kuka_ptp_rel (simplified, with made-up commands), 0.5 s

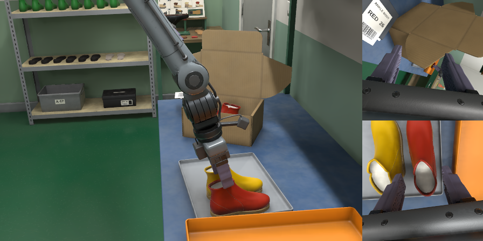R joints 18 86 -77 84 -15 3 -92, 287 -627 120, 28 1 -96, 1 -100 0, 62. L joints 6 77 -54 124 -8 3 -47, 356 187 281, 42 -74 -53, 26 -46 85, 68. Torso joints 644. Base. Camera 0 -1459 653, 20 90 -39, 97 -23 -4

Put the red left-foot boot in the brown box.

R: PTP_REL {A1 4.68, A2 -10.42, A3 -5.34, A4 -12.96, A5 0.81, A6 2.31, A7 -1.77}
